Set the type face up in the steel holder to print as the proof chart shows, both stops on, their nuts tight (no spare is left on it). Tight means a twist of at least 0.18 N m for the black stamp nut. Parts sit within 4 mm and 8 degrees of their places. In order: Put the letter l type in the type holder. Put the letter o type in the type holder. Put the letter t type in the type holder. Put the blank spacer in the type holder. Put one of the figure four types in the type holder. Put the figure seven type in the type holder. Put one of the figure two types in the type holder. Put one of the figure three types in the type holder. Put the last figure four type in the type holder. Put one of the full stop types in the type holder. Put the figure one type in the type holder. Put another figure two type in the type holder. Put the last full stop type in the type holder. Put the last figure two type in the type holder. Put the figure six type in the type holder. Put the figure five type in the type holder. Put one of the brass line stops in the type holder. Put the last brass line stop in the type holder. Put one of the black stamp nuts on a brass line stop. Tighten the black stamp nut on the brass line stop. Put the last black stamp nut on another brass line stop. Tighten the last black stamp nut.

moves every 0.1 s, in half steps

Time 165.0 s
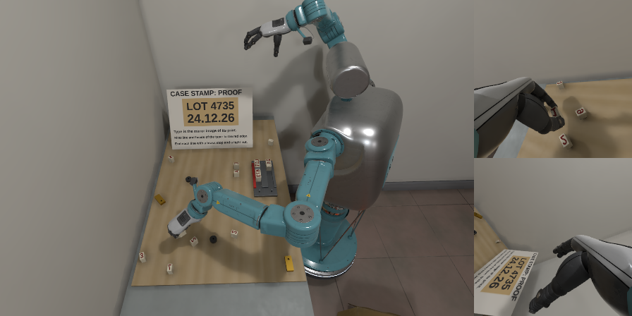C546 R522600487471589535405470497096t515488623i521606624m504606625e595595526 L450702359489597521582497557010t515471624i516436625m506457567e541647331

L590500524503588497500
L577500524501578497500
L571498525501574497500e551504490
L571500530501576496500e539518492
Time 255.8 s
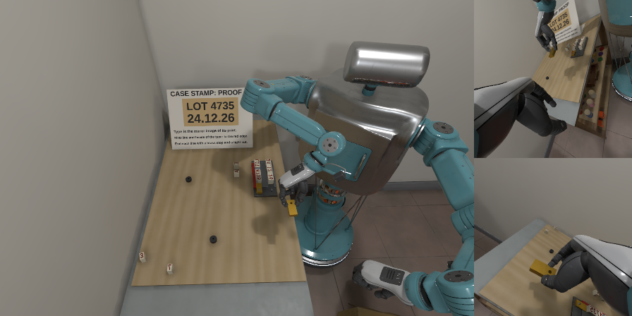C546 R539666361504597475400503499010t515529624i516562626m507545563e514612427 L576665299503600500580498440021t515478625i515428626m507457574e643636325

R501504504500508500500
R501508510500518500500e513488494
R500512519500534500500e524476490
R499516530498548501500e532470488
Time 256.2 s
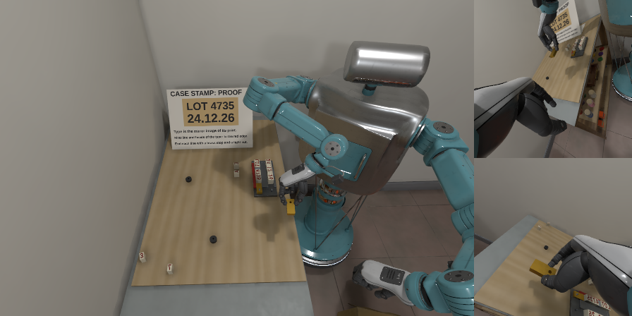C546 R539668364499597474402504517010t515529624i516562626m507545563e517609425 L576665299503600500580498440021t515478625i515428626m507457574e643636325

R500526540498564501500e540474481
R498530547501580502500e545482475
R498534553501592502500e539490477
R499538555499598503500
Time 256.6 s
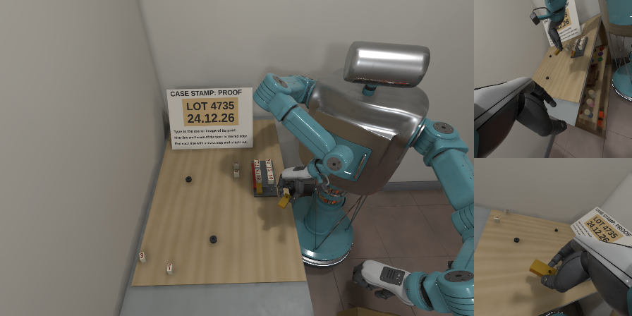C546 R538675374484596478428503569010t515529624i516562626m507545563e525606421 L576665299503600500580498440021t515478625i515428626m507457574e643636325

R499538557499600503500
R498540558503602501500t503515495
R497540556503602501500e482532497
R495540556503602503500
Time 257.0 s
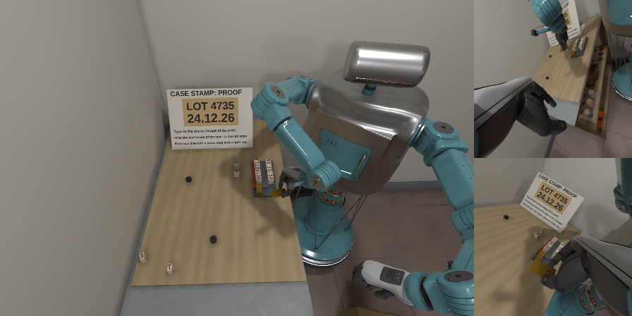C546 R537684387472596496493502600010t516529624i516562626m507545563e523612419 L576665299503600500580498440021t515478625i515428626m507457574e643636325

R495540556503602503500
R493540555503600501500e438538537
R493540555503600501500
R491540557503602501500
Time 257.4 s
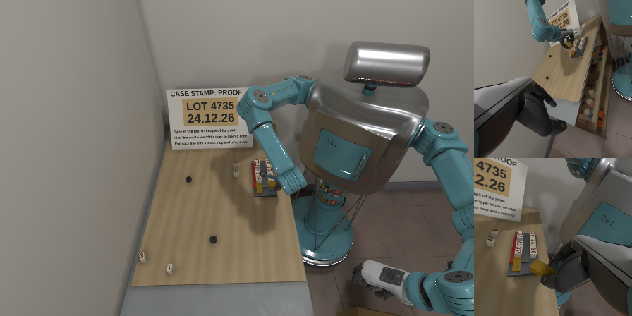C546 R536692399476595518562501578010t517529624i516562626m507545563e512619426 L576666299503600501580498440021t515478625i515428626m507457574e643636325

R491540557503602501500
R491542556502600499500
R491550551504590499500
R491558545504576499500
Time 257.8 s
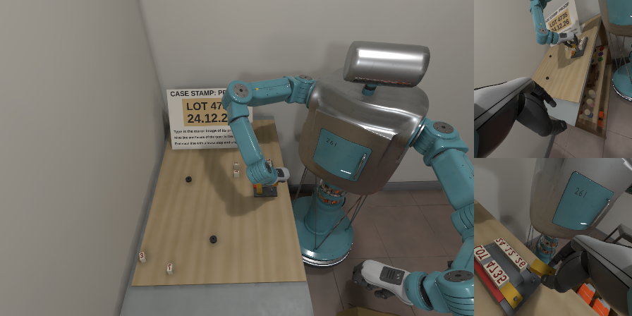C546 R535702411493595532598500521010t517529624i516562626m507545563e498624444 L576665299503600500580498440021t515478625i515428626m507457574e643636325

R495556531502552499500e466540564
R497550518500528500500
R500536506500512500500
R500520500
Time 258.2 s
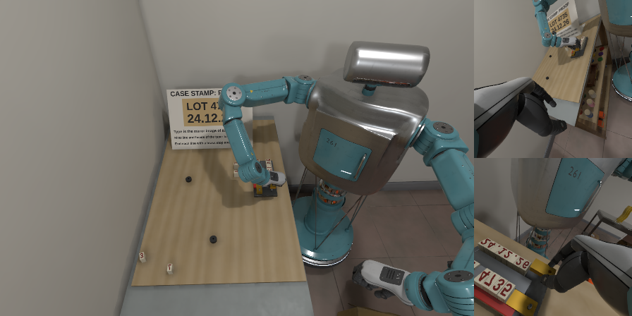C546 R535712415500594533600500501010t517529624i516562626m507545563e493631452 L576665299503600500580498440021t515478625i515428626m507457574e643636325

R500508500
hold
hold
hold
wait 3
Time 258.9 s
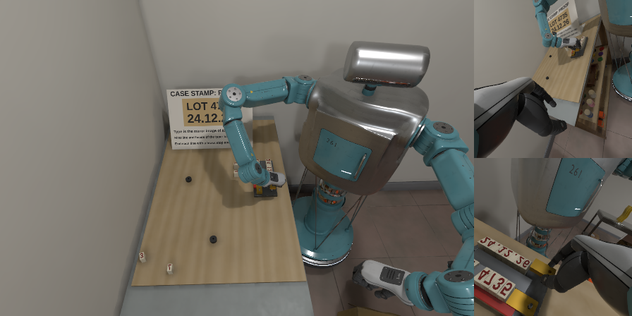C546 R535712415500594533600500502010t517529624i516562626m507545563e493631452 L576665299503600500580498440021t515478625i515428626m507457574e643636325

R500506500506496498500
R502514499511494496500
R501516502510496499500
R499514504504498501500
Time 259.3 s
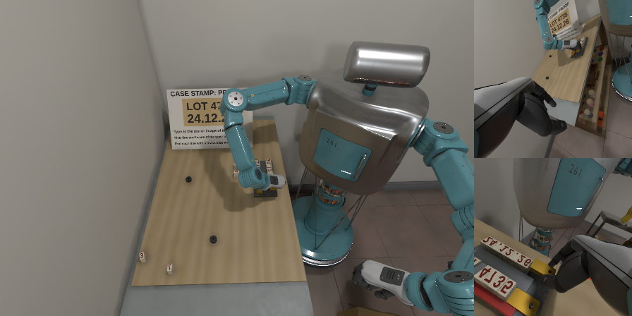C546 R535715415500592538600498504010t517529624i516562626m507545563e494634449 L576666299503600500580498440021t515478625i515428626m507457574e643636325

R499510504
R501506502
R500504500
R502504499
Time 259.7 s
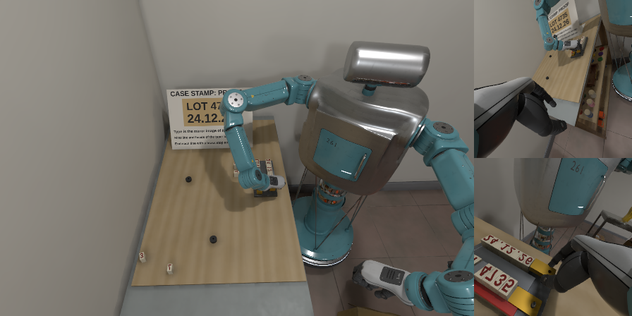C546 R535716415500592538600498505010t517529624i516562626m507545563e494634449 L576665299503600500580498440021t515478625i515428626m507457574e643636325

Rt501515496
R502502499
R500504500
R500506500
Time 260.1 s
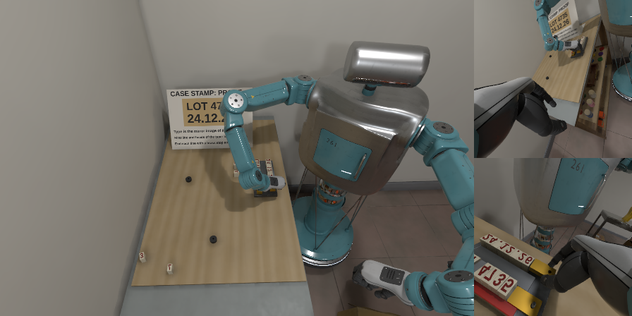C546 R535717415500592538600498505010t517528624i516562626m507545563e494635448 L576665299503600500580498440021t515478625i515428626m507457574e643636325

R500504500
R500502500
hold
hold
R500500500
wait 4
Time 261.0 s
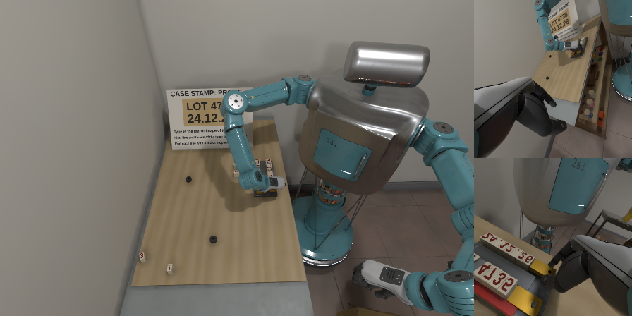C546 R535718415500592538600498505010t517528624i516562626m507545563e494635448 L576665299503600500580498440021t515478625i515428626m507457574e643636325

R499502503496504499500
R499504503489510499500
R499504503
hold
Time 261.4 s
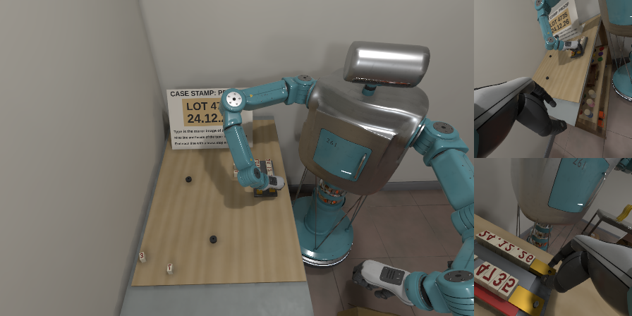C546 R535719416501594534600498500010t517528624i516562626m507545563e493635452 L576665299503600500580498440021t515478625i515428626m507457574e643636325

R500502500502500499500
R499500498
R499500498
R501500497
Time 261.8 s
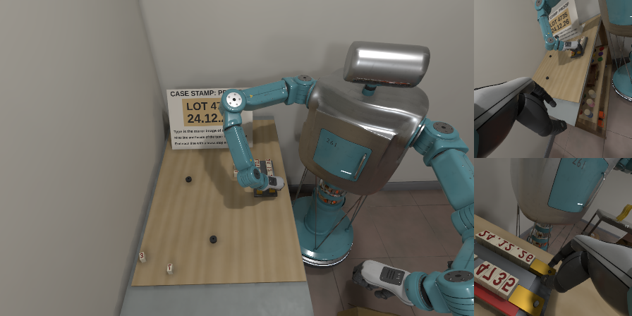C546 R535719416502594534600498500010t516528624i516562626m507545563e493636451 L576665299503600500580498440021t515478625i515428626m507457574e643636325

R504500499
R503500501
hold
R499500503
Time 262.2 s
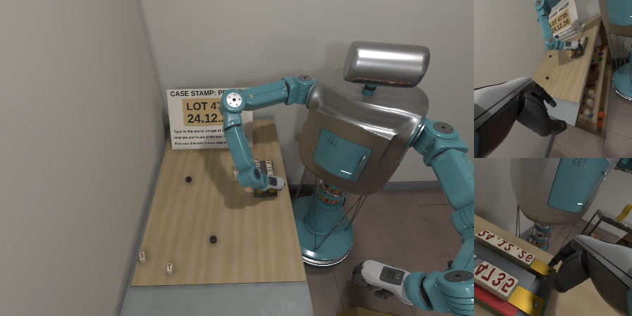C546 R535719416502594534600498500010t516528624i516561626m507545563e493636451 L576665299503600500580498440021t515478625i515428626m507457574e643636325

hold
R500502500
hold
hold
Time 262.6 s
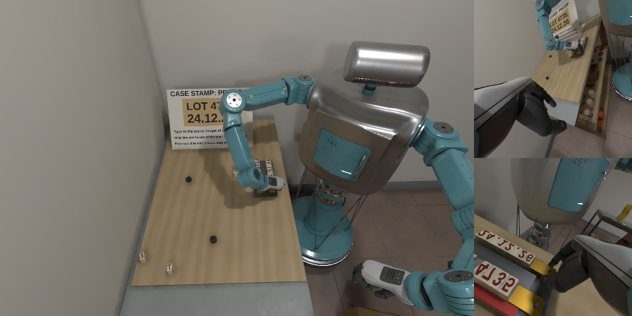C546 R535719416502594534600498500010t516528624i516561626m507545563e493636451 L576665299503600500580498440021t515478625i515428626m507457574e643636325

hold
hold
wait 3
R499500498503496501500
R499502498504492501500
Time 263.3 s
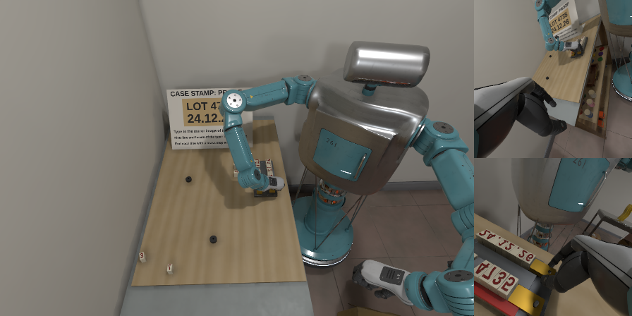C546 R535720416501594535600498502010t516528624i516561626m507545563e493636450 L576665299503600500580498440021t515478625i515428626m507457574e643636325

R499504498504502501500
R500502500502512499500
R500502500500506500500
R502502499498492501500
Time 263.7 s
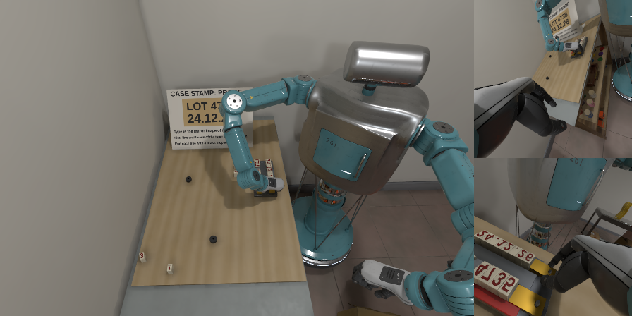C546 R535720416502593536600498500010t516528624i516561626m507545563e493637450 L576665299503600500580498440021t515478625i515428626m507457574e643636325

R502504499498492501500
R500506500496500499500
R499506503496504499500
R501506502496502499500t500512497i501488496
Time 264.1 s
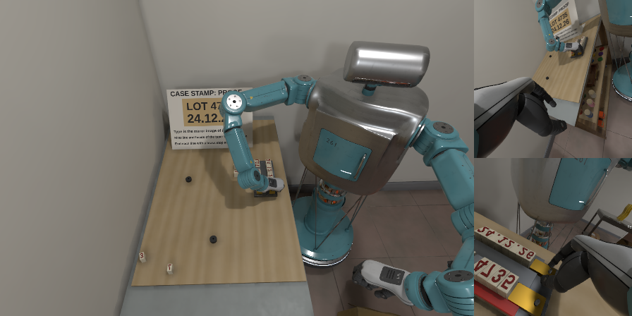C546 R535721416501594534600498501010t516528624i516561626m507545563e493637451 L576665299503600500580498440021t515478625i515428626m507457574e643636325

Rt500504499i500496499
Rt500499500i500501500
Rt500499500
Rt500498500i500502500
Rt500498500i500502500
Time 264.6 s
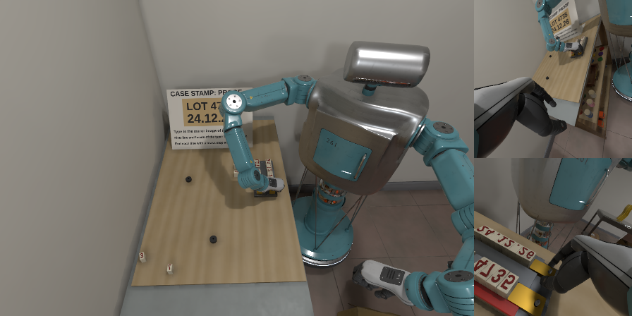C546 R535722416502594533600498501014t516526624i516564626m507545563e493637451 L576665299503600500580498440021t515478625i515428626m507457574e643636325

Rt500494500i500507500m500500502
Rt499492500i500508499
Rt499492500m500498507
Rt498493501i499502500m500498508
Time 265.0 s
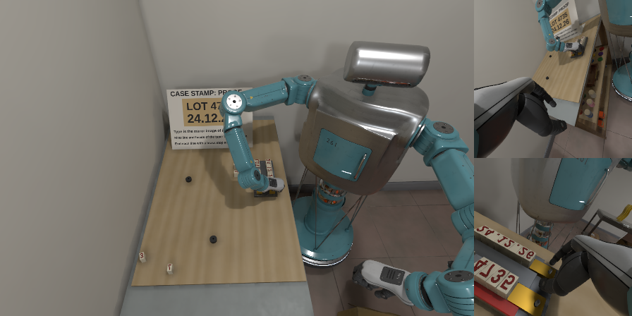C546 R535722416502594533600498501022t516520624i516571625m507543568e493637451 L576665299503600500580498440021t515478625i515428626m507457574e643636325

Rm500499507
Rm500501504
Rt498495500m500501502
hold
hold
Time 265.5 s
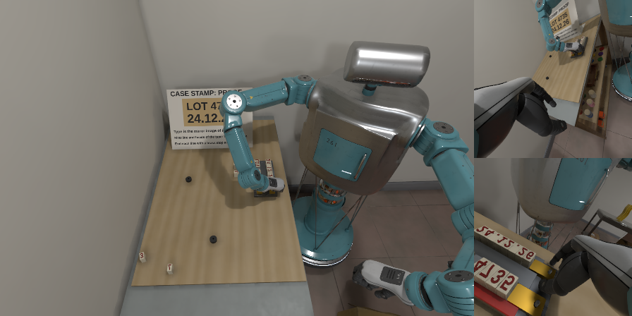C546 R535722416501594533600498501024t516519624i515571626m507543574e493637451 L576665299503600500580498440021t515478625i515428626m507457574e643636325

Rt498496500
R498496501t497493500i500503500
R498486501
R496466501t499498500
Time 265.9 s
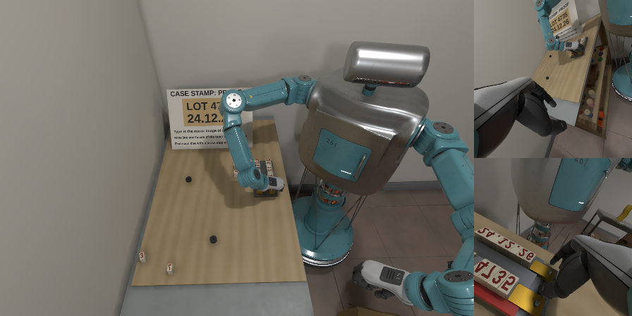C546 R535720416501594533600498501031t513513624i515574626m507544574e493637451 L576665299503600500580498440021t515478625i515428626m507457574e643636325

R494446502498496501500t501504500
R473436507496484501500t502506500
R437440514494466500500
R404456521491448499500t501503500
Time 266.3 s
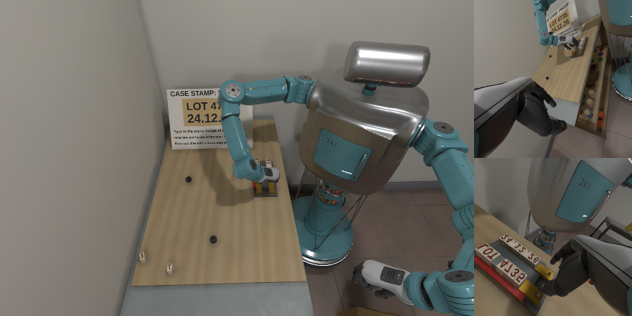C546 R526707418496596529598499518026t515518624i515574626m507544574e492630456 L576665299503600500580498440021t515478625i515428626m507457574e643636325

R380478526491436497500
R369492530490428495500e499494509
R365500531490426495500e499496509
R363500532490426495500e497498511
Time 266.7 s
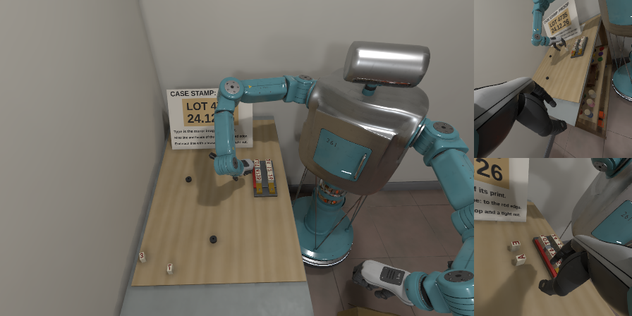C546 R498705423488598516578499563025t515519624i515574626m507544574e491628458 L576665299503600500580498440021t515478625i515428626m507457574e643636325

R361500530491426492500e497502511
R361500530491426490500e497500511
R361502530493426490500
R361502530495426491500
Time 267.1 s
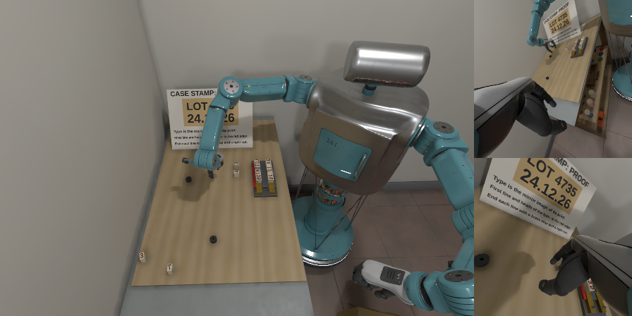C546 R469705429492600504535500594025t515519624i515574626m507544574e491629461 L576665299503600500580498440021t515478625i515428626m507457574e643636325

R361504530497426490500
R370512527499430490500
R387526522499438492500
R414538515500454494500
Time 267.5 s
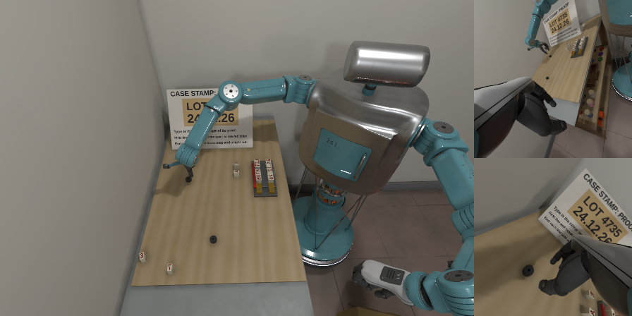C546 R445709434499600500490500600025t515519624i515574626m507544574e490633461 L576665299503600500580498440021t515478625i515428626m507457574e643636325

R449546510499472498500e499542492
R474542504500486500500e501542497
R490530501
R496516499
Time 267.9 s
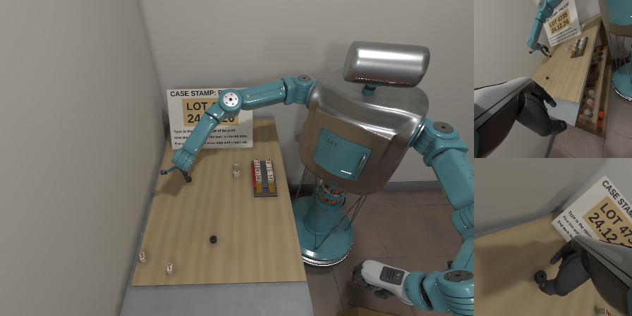C546 R440716435501600500481500598025t515519624i515574626m507544574e491640459 L576665299503600500580498440021t515478625i515428626m507457574e643636325

hold
R500502500
hold
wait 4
R503510501
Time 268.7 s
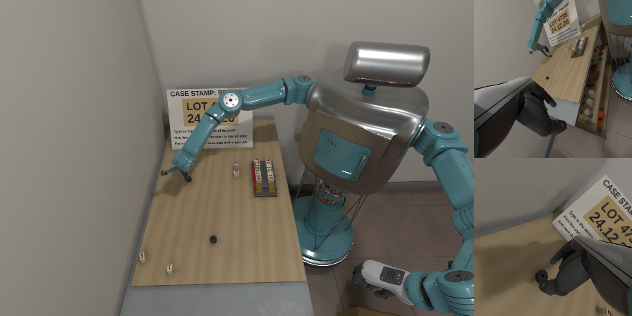C546 R440716435500600500481500598025t515519624i515574626m507544574e491641459 L576665299503600500580498440021t515478625i515428626m507457574e643636325

R507520502
R505528503
R503528501t500502500i500496500
R500522500t500504500i500494500
